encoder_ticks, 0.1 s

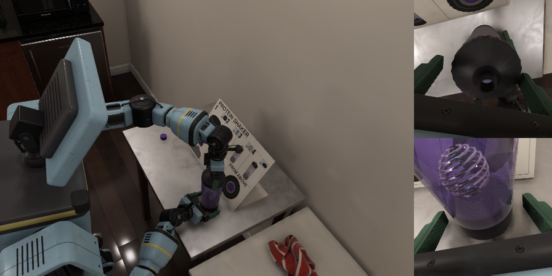R joints 28 7 -49 87 -24 -42 -131, 534 13 19, 88 28 -39, 32 -95 2, 110. L joints 96 4 -85 57 -93 93 -146, 544 20 203, -1 0 -100, -32 -95 0, 110. Torso joints 520. Base. Camera 160 -641 1191, 32 62 -72, 92 -37 8
2365,2130,1486,3042,1770,1575,555,110,3135,2096,1076,2700,987,3110,388,110,520,0,0,2048

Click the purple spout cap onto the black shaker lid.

2331,2176,1471,3165,1806,1489,525,110,3170,2113,1091,2722,1005,3145,412,110,520,0,0,2048
